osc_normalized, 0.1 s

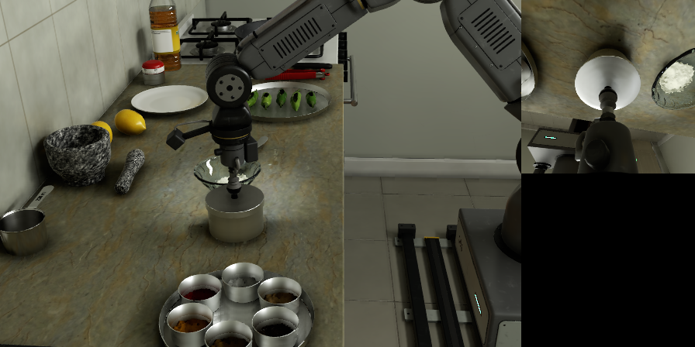R 568 -47 77, 1 0 -100, 49 -87 1, 0. Camera 395 906 607, 12 -88 -46, -99 -11 -4

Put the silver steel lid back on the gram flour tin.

[0.000, 0.000, 0.000, 0.000, 0.000, 0.000, 1.00]
